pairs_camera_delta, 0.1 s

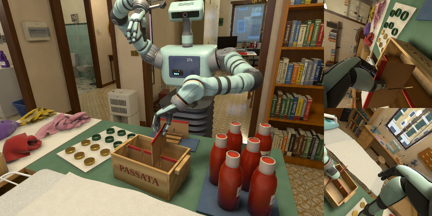R -87 -260 753, 3 93 36, -38 34 -86, 81, tips 13 -10 103, 18 89 104, 3 90 105. L -2 93 731, -14 99 -4, 94 12 -31, 0, tips 13 -34 105, 18 -45 106, 4 -45 105. Base. Camera 534, -3 -93 -36

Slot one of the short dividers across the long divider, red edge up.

R: position x=+0 y=+0 z=+0 rotation rx=+0.0 ry=+0.0 rz=-0.1 | L: position x=+2 y=+7 z=+2 rotation rx=+0.1 ry=+2.8 rz=+1.1 thumb thumb_x=+1 thumb_y=-8 thumb_z=-3 index index_x=-1 index_y=+5 index_z=-2 middle middle_x=+0 middle_y=+4 middle_z=-2 | base forward=+0 left=+0 turn_left=+0.0
